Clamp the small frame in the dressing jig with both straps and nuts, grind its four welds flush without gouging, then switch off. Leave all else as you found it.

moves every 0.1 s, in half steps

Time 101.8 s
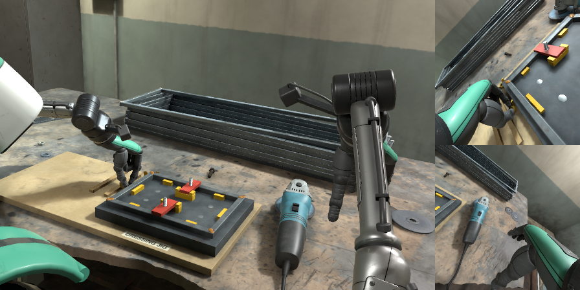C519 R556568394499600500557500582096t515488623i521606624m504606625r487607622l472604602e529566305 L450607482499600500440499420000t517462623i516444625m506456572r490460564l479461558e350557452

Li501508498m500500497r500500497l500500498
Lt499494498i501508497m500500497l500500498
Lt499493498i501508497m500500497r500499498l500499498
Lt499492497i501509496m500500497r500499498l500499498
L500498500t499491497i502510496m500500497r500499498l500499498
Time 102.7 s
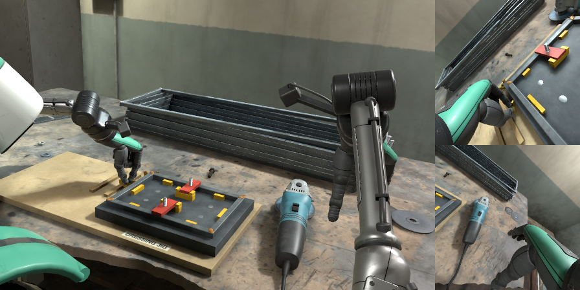C519 R556568394499600500557500582096t515488623i521606624m504606625r487607622l472604602e529566305 L450605483499600499440499420000t515461623i516447624m506456565r490458558l478459553e350557451

L502458499t501496499i501504499
L507450499500496500500
L516440497500492500500e517472499
L531434490500484500500e541460499
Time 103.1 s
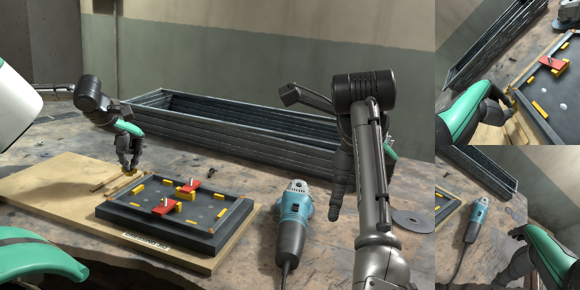C519 R556568394500600500557500582096t515488623i521606624m504606625r487607622l472604602e529566305 L451595482499600499442499419000t515461624i517447625m506455564r490458557l478458551e353553451

L545436485500476500500i500504498
L554456483500464500500t501495498i500505498
L555476482501456502500t501496498i501504498
L560490481501450502500i501504499
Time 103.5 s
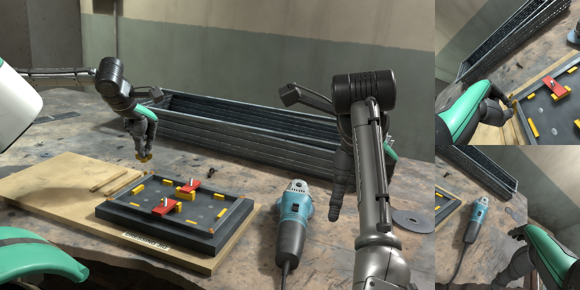C519 R556568394500600500557500582096t515488623i521606624m504606625r487607622l472604602e529566305 L461585479499600499463499407000t515461623i517447624m506455564r490458557l478458551e367546451

L566496478501450502500
L568500478500450500500
L568504478502450499500i500504498e611488466
L570508477503456500500t501495499
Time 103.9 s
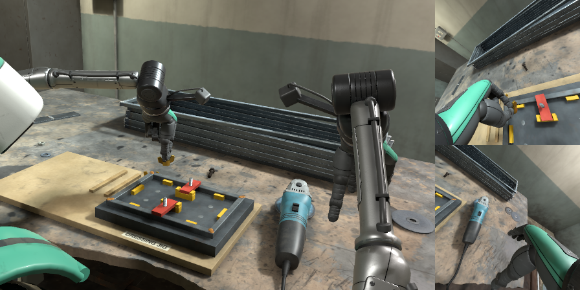C519 R556568394500600500557500582096t515488623i521606624m504606625r487607622l472604602e529566305 L475585475500600499498499400000t515461623i517447625m506455564r490458557l478458551e390543446

L574512476501466502500t501496499
L566516478500478500500
L548514483502486499500t501495498r500499499
L523506491
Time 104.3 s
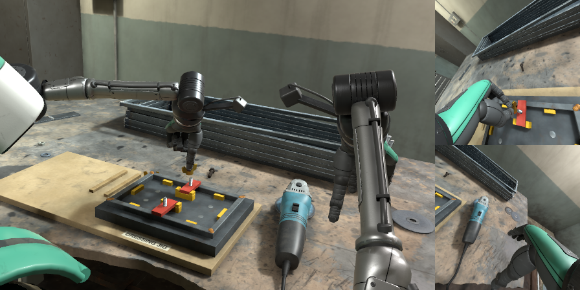C519 R556569394499600500557500582096t515488623i521606624m504606625r487607622l472604602e529566305 L489588471499600499517499401000t515461623i517447624m506455564r490458557l478458551e408546438

Lt501496499
L498498501
L498498501500500500500
hold
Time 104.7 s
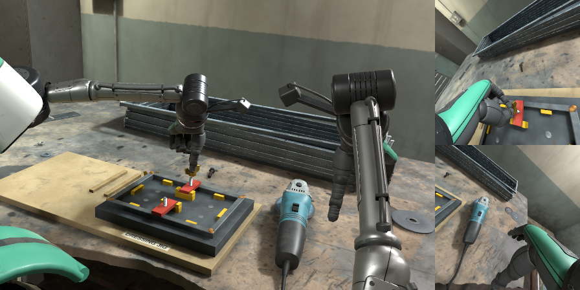C519 R556568394500600500557500582096t515488623i521606624m504606625r487607622l472604602e529566305 L490588470500600500518500402000t515461623i517447624m506455564r490457556l478458551e409546437

hold
hold
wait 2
L500500500500500497500
L497502500499500490500
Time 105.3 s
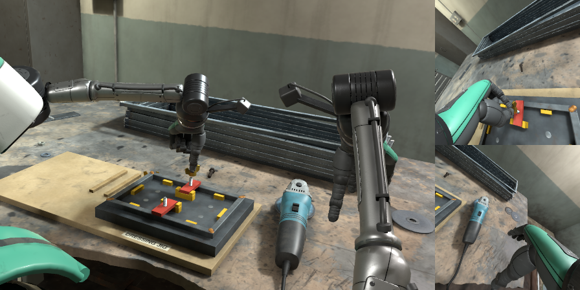C519 R556568394499600500557500582096t515488623i521606624m504606625r487607622l472604602e529566305 L490588470500600500518500402000t515461623i517447624m506455564r490457556l478458551e409546437

L494506500500500487500
L493510501500500487500
L494512500499500490500
L496510498499500490500
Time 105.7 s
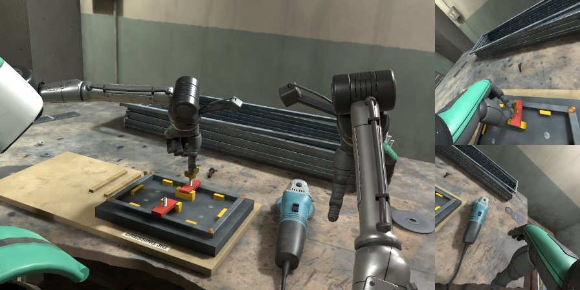C519 R556568394499600500557500582096t515488623i521606624m504606625r487607622l472604602e529566305 L489590470509600500517498402000t515462623i517447624m506455564r490457556l478458551e404547441

L497512500t501495499
L500498500498500501500t501493498i501506498
Lm500500499
hold
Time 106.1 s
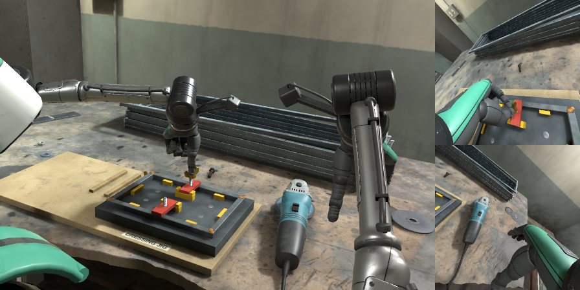C519 R556569394499600500557500582096t515488623i521606624m504606625r487607622l472604602e529566305 L489590470510599499518498402000t516461624i517447624m506455564r490457556l478458551e403547441

hold
hold
hold
L499494498500500497500t500496498i500504498
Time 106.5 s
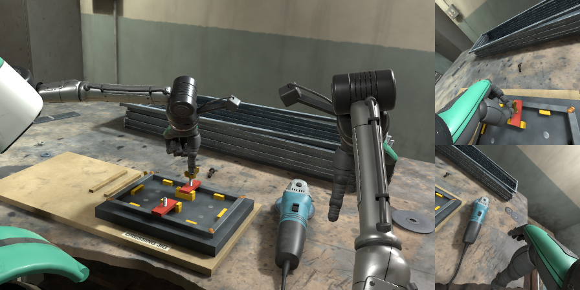C519 R556568394500600500557500582096t515488623i521606624m504606625r487607622l472604602e529566305 L489590470510599499518498402000t516461624i517447624m507455563r490457556l478458551e403547441

L499490498
L497490500
L498494501
hold
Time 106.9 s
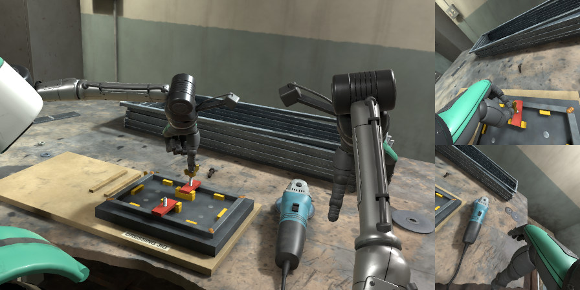C519 R556568394499600500557500582096t515488623i521606624m504606625r487607622l472604602e529566305 L489589470511599499518497402000t515462623i517447624m507455563r490457556l478458551e402546442

hold
hold
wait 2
L500500500501500504500
L502502499501500510500
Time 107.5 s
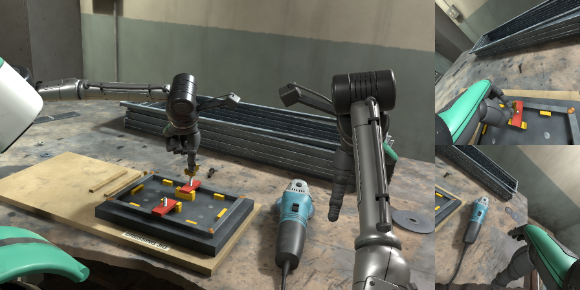C519 R556568394500600500557500582096t515488623i521606624m504606625r487607622l472604602e529566305 L489589471509600500518498402000t515462623i517447624m507455563r490457556l478458551e403546441

L503504500500500518500
L506506500501500523500
L503508500501500520500
L500510500
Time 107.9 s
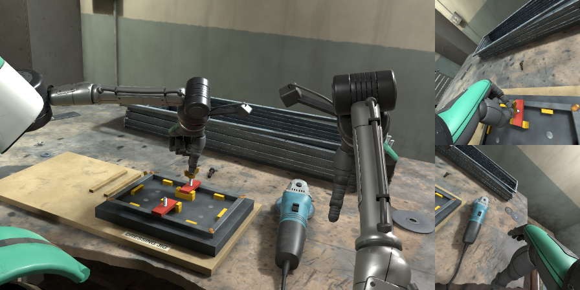C519 R556569394499600500557500582096t515488623i521606624m504606625r487607622l472604602e529566305 L489590470496600500518500402000t515462623i517447624m507455563r490457556l478458551e410547437

L500510500
L500510500
L499510498500500500500
L499510498
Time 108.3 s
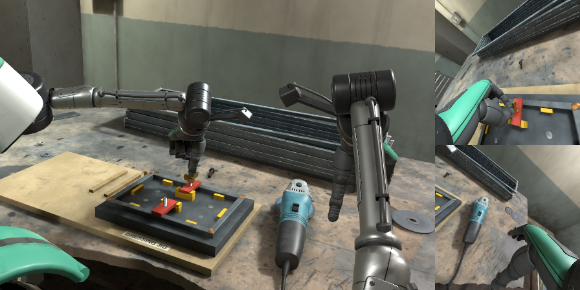C519 R556568394499600500557500582096t515488623i521606624m504606625r487607622l472604602e529566305 L489593471495600500518500402000t515462623i517447624m507455563r490457556l478458551e411548437

L500512500
L500512500
hold
L500498500i500503499m500500501r500500501l501501501
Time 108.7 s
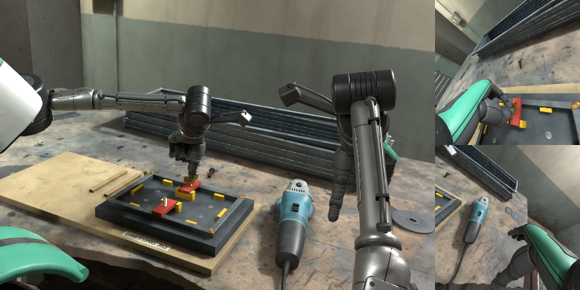C519 R556568394500600500557500582096t515488623i521606624m504606625r487607622l472604602e529566305 L489594470496600500518501402000t515462623i517447624m507455563r490457556l478458551e411549437

Lt500496499m500501502r500501501
Lr500501502
Lt501494499i501505499m500500501r500500501
Lt501494498i501505498m500499499r500499499
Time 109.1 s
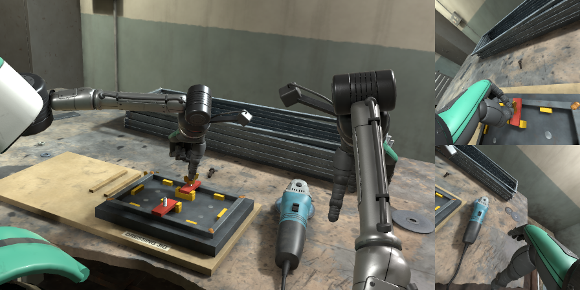C519 R556568394499600500557500582096t515488623i521606624m504606625r487607622l472604602e529566305 L489594470495600500518500402000t515461623i517447625m507456565r490458558l479459552e411549437

Ll500499499
L498496501t500496499i500504499
L498486501
L498476501
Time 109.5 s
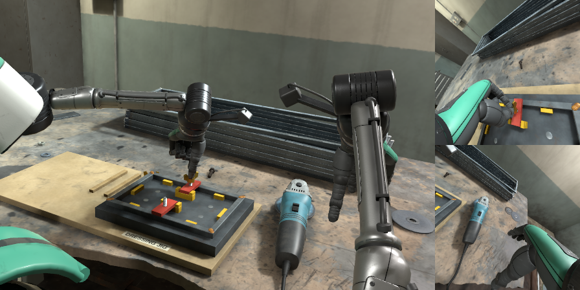C519 R556568394499600500557500582096t515488623i521606624m504606625r487607622l472604602e529566305 L489592471495600500518500402000t515461624i517448625m507455564r490457557l478458551e411549437

L499472498
L499478498i501503498
L500488500
L500496500
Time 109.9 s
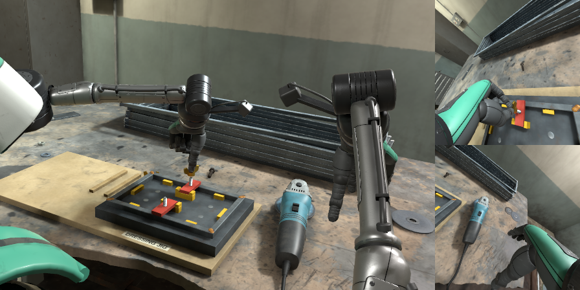C519 R556568394499600500557500582096t515488623i521606624m504606625r487607622l472604602e529566305 L489589471495600500518500402000t515461624i517447624m507455564r490457557l478458551e411547436

hold
hold
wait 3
L499502498
L499506498
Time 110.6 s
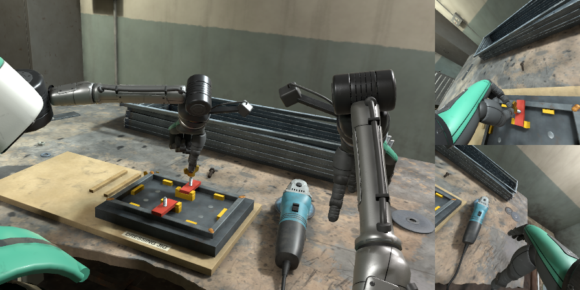C519 R556568394499600500557500582096t515488623i521606624m504606625r487607622l472604602e529566305 L489589470495600500518500402000t515461624i517447624m507455564r490457557l478458551e411547436

L500510500
L500510500
L499510498
L499510498
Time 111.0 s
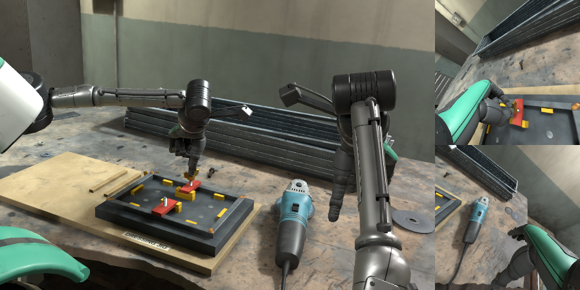C519 R556568394499600500557500582096t515488623i521606624m504606625r487607622l472604602e529566305 L489591470495600500518500402000t515461624i517447624m507455564r490457557l478458551e411548437

L498512501
L498512501
L500512500
L499510498
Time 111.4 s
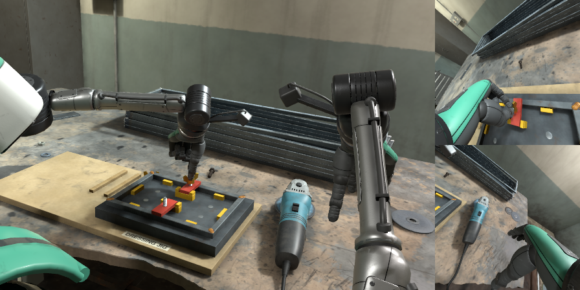C519 R556568394499600500557500582096t515488623i521606624m504606625r487607622l472604602e529566305 L489594471495600500518501402000t515461624i517447624m507455564r490457557l478458551e410549437

L499508498
L500498500t501494498i501506498
Lt500496499i500503499
Lm500501501r500501501l500501501
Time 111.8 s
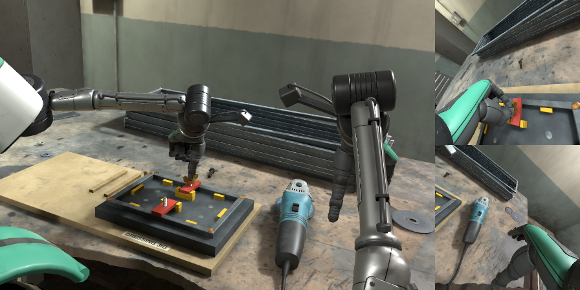C519 R556569394499600500557500582096t515488623i521606624m504606625r487607622l472604602e529566305 L489594470495600500518500402000t515461624i517447624m507455564r490457557l478458551e410549437

Lt501495498i500504498
Lt501494498i501505498r499500500
Lm500499499r500499499l501500499
L500494500t501496499i501504499
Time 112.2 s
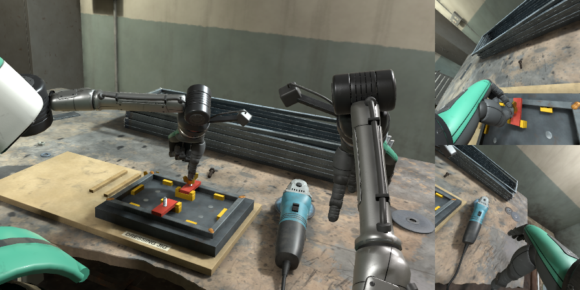C519 R556568394499600500557500582096t515488623i521606624m504606625r487607622l472604602e529566305 L489594470495600500518500402000t515461624i517447624m507455564r490457557l478459552e410549437

L500484500
L500476500
L499474498
L499478498
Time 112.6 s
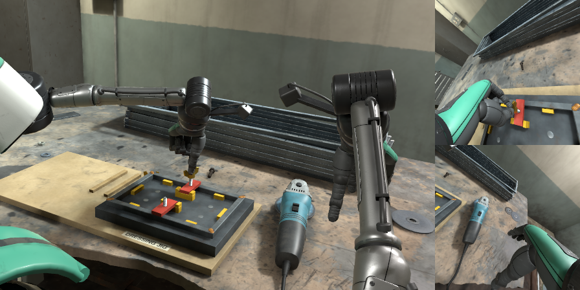C519 R556568394499600500557500582096t515488623i521606624m504606625r487607622l472604602e529566305 L489589470495600500518500402000t515461624i517447624m507455564r490457557l479459551e411548437

hold
hold
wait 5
L500500500
L498506501
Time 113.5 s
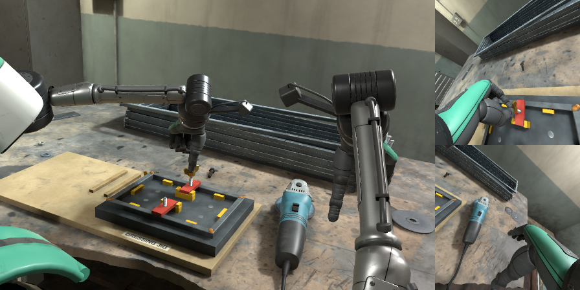C519 R556568394499600500557500582096t515488623i521606624m504606625r487607622l472604602e529566305 L489589470495600500518500402000t515461624i517447624m507455563r490457557l479459551e411548436

L498510501
L498512501
L500510500
L500510500
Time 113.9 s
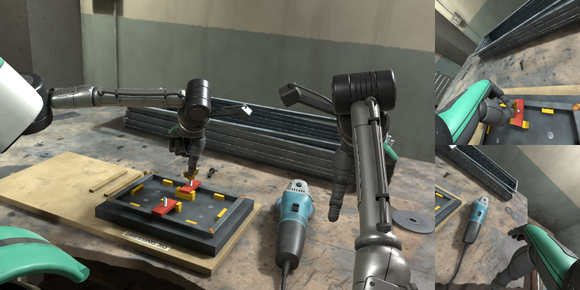C519 R556568394499600500557500582096t515488623i521606624m504606625r487607622l472604602e529566305 L489591471495600500518500402000t515461624i517447624m507455563r490457557l479459551e410549437

L501512502
L500512500
L500512500
L498510501t501495498
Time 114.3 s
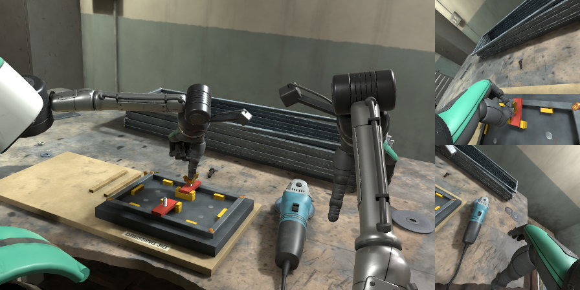C519 R556568394499600500557500582096t515488623i521606624m504606625r487607622l472604602e529566305 L489594471495600500518500402000t515461624i517447624m507455563r490457557l479459551e411550437

L498510501i500504498
L500498500t501493498i500506498l500499500
Lt501496499i500503499
Lm500501501r500500501l500500501
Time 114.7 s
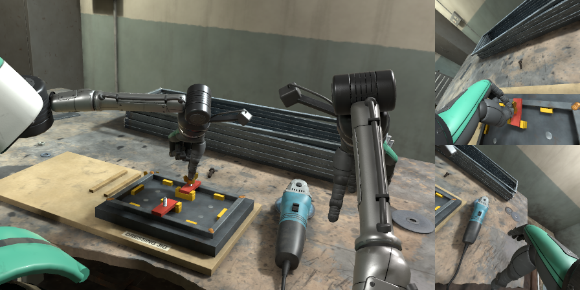C519 R556569394499600500557500582096t515488623i521606624m504606625r487607622l472604602e529566305 L489594471495600499518500402000t515461624i517447624m507455563r490457557l478458551e411550437

Lt501495498i501505498
Lt501493498i501506498
Lm500500499r500500499
L498496501t501496499i501503499l500500499
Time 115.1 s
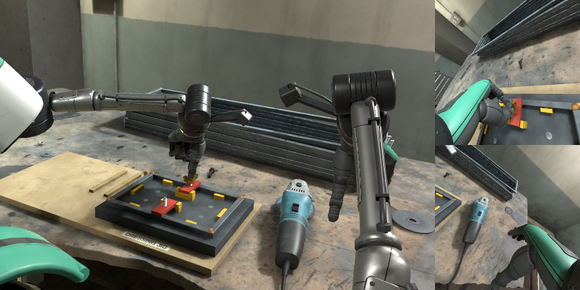C519 R556568394499600500557500582096t515488623i521606624m504606625r487607622l472604602e529566305 L489593471495600500518500402000t515461624i517447624m507456564r490457557l478459552e411550437

L498486501
L500476500
L500472500
L500478500
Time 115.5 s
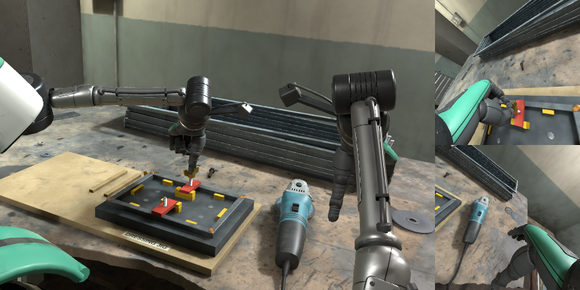C519 R556568394499600500557500582096t515488623i521606624m504606625r487607622l472604602e529566305 L489589471495600500518500402000t515461624i517447624m507456563r490457557l478459551e411549437

Lt501495498
hold
hold
hold
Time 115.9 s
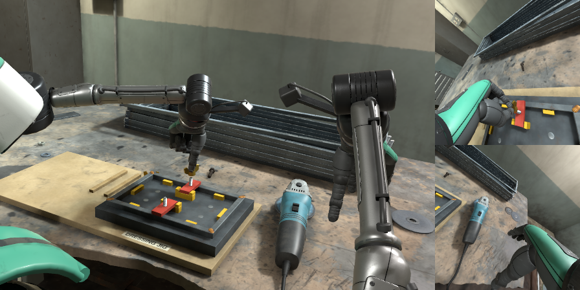C519 R556568394499600500557500582096t515488623i521606624m504606625r487607622l472604602e529566305 L489589471495600500518500402000t515461623i517447625m507456563r490457557l478459551e411548437

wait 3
L499500498
L499506498
L499510498
L499512498
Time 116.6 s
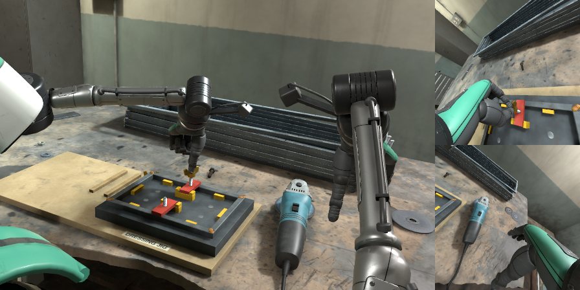C519 R556568394499600500557500582096t515488623i521606624m504606625r487607622l472604602e529566305 L489590471495600500518500402000t515461623i517447625m507456563r490457557l478459551e411549437

L496510498
L496510498
L499510498
L500510500t500496499
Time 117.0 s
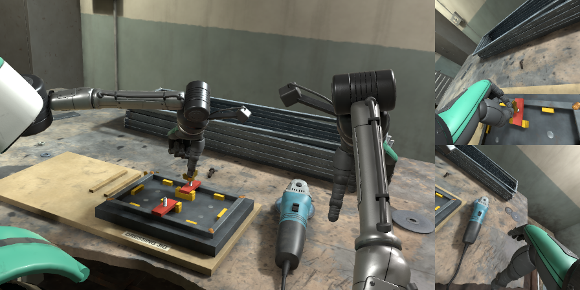C519 R556568394499600500557500582096t515488623i521606624m504606625r487607622l472604602e529566305 L488592470495600500518500402000t515461623i517447625m507456563r490457557l478459551e410550438

L500510500
L500510500
hold
L500498500t501495498i500505498
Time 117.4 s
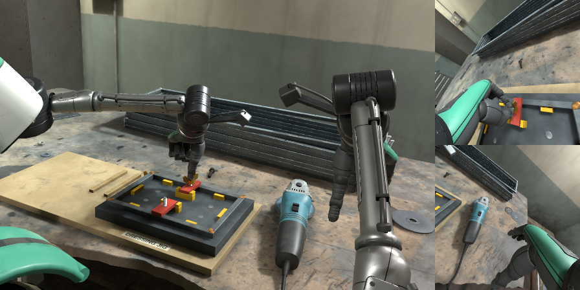C519 R556568394500600500557500582096t515488623i521606624m504606625r487607622l472604602e529566305 L489594470495600500518501402000t515461623i517447625m507456563r490457557l478459551e410551438

Lt501494498
hold
hold
Lm500499499
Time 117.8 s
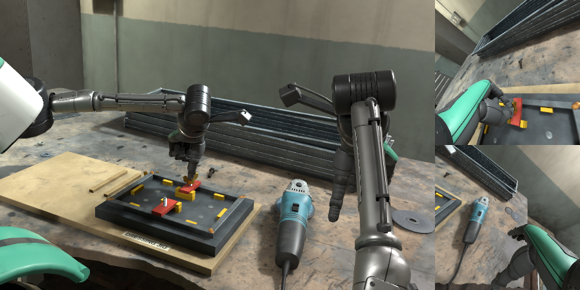C519 R556568394499600500557500582096t515488623i521606624m504606625r487607622l472604602e529566305 L489594471495600500518500402000t515461623i517447624m507456563r490457557l478459551e410551438

Lr499499499
L497500500t501494498
Lt500499499i500500499m500500502r500500501l500500501
Lt500510501i499488501m500502506l501501504
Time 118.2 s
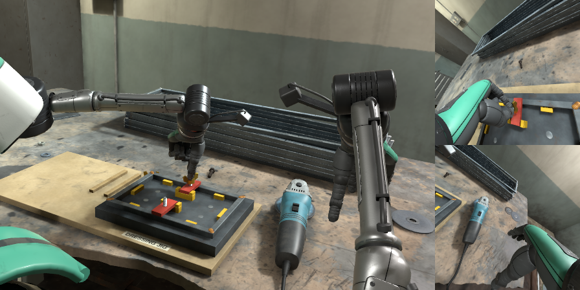C519 R556568394499600500557500582096t515488623i521606624m504606625r487607622l472604602e529566305 L489594471495600500518500402000t515461623i517447624m507455563r490457556l478459551e410551438

Lt500520501i499478501m500501507r501504507l501502507
Lt500520501i499478501m499501508r500502505
Li499487500
L499498498m500500504r500500502l500500502
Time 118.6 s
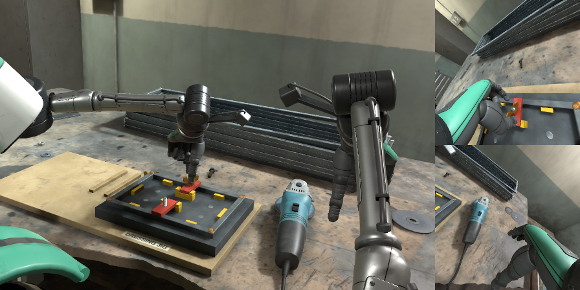C519 R556568394499600500557500582096t515488623i521606624m504606625r487607622l472604602e529566305 L488594471495600500518500402025t515481624i515425625m506456572r490459562l479461558e410551438

Lr500500502
Lr500500502
Lm500500501r500500502
Lr500500502
L497500500
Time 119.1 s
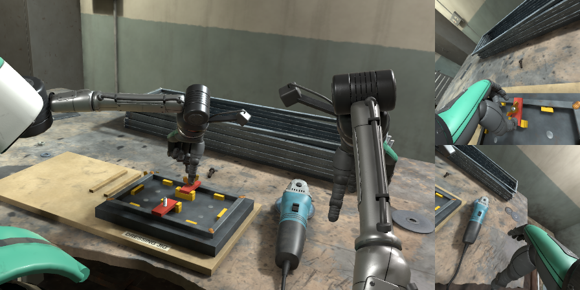C519 R556568394499600500557500582096t515488623i521606624m504606625r487607622l472604602e529566305 L488594470495600500518500402028t515483624i515424625m506456574r490460565l478461559e410550438

L496500498
L493498498
L490494498
L490490498
